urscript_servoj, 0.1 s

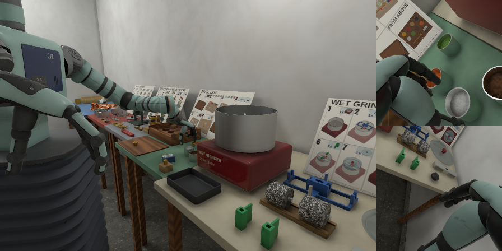R joints 30 140 -58 138 84 -13 45, 310 -429 261, 0 0 -100, 100 0 0, 81, tips 13 -10 103, 18 89 104, 3 90 105. L joints 42 37 -46 95 50 -107 115, 531 203 69, 0 0 -100, -87 -50 0, 39, tips 13 -4 104, 12 -75 105, 6 -36 62. Torso joints 301. Base. Camera 445 -671 364, 10 97 -24, 99 -10 -2
servoj([0.5314, 2.4433, -1.0037, 2.4087, 1.4633, -0.2335, 0.7875]) # right
rq_move(0) # right
set_thumb([0.013, -0.010, 0.103]) # right
set_index([0.018, 0.089, 0.104]) # right
set_middle([0.003, 0.090, 0.105]) # right
servoj([0.7377, 0.6439, -0.8072, 1.6649, 0.8801, -1.8761, 2.0023]) # left
rq_move(131) # left
set_thumb([0.013, -0.004, 0.104]) # left
set_index([0.012, -0.075, 0.105]) # left
set_middle([0.006, -0.036, 0.062]) # left
set_torso([0.301])
set_base([0.000, 0.000, 0.0000])

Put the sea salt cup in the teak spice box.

servoj([0.5310, 2.4425, -1.0036, 2.4079, 1.4639, -0.2333, 0.7867]) # right
servoj([0.7382, 0.6431, -0.8073, 1.6617, 0.8789, -1.8726, 2.0017]) # left
rq_move(130) # left
set_thumb([0.013, -0.003, 0.104]) # left
set_index([0.013, -0.074, 0.105]) # left
set_base([0.000, 0.000, -0.0003])
